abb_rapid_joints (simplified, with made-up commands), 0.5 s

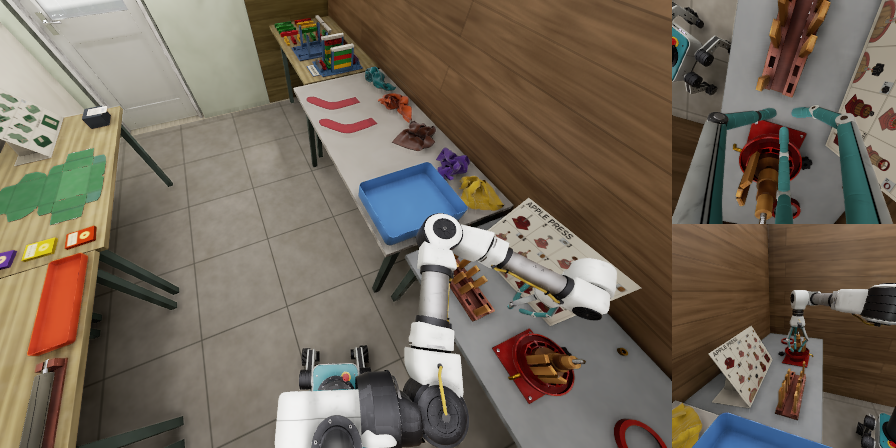R joints 103 8 86 117 82 89 135, 291 -642 182, 0 0 -100, 15 -99 0, 28, tips 0 -20 199, 18 10 200, -17 10 199. Torso joints 292. Base. Camera 118 -12 1047, 52 -1 -85, -3 -100 -1
MoveAbsJ [102.9,8.4,86.0,117.4,82.1,88.5,135.2], v10, fine, tool0;
g_MoveTo 27.7;
Set_thumb [0.0,-20.2,199.2];
Set_index [17.6,10.2,199.6];
Set_middle [-17.4,10.2,199.5];
Set_torso [292.5];
Set_base [0.0,0.0,0.0];

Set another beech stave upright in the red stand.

MoveAbsJ [99.3,0.9,92.6,109.3,87.2,85.8,140.2], v300, fine, tool0;
g_MoveTo 27.5;
Set_index [17.6,10.1,199.7];
Set_middle [-17.2,10.2,199.6];
Set_base [0.1,-0.1,0.0];
